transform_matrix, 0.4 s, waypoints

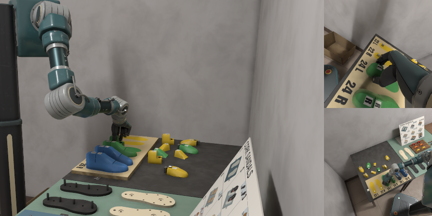R 340 -100 44, -10 11 -99, 69 72 1, 34, tips 15 22 124, 24 70 126, 6 72 126, -10 42 56, -22 41 51. Base. Camera -245 -1389 511, 53 82 -21, 85 -53 4
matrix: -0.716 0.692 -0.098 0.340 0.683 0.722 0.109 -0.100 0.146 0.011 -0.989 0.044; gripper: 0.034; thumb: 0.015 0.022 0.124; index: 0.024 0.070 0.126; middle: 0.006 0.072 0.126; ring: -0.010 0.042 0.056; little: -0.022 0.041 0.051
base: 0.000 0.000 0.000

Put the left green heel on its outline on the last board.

matrix: -0.716 0.691 -0.097 0.343 0.683 0.722 0.110 -0.101 0.146 0.012 -0.989 0.062; gripper: 0.041; thumb: 0.015 0.018 0.124; index: 0.024 0.075 0.126; middle: 0.006 0.075 0.126; ring: -0.011 0.042 0.056; little: -0.021 0.041 0.051
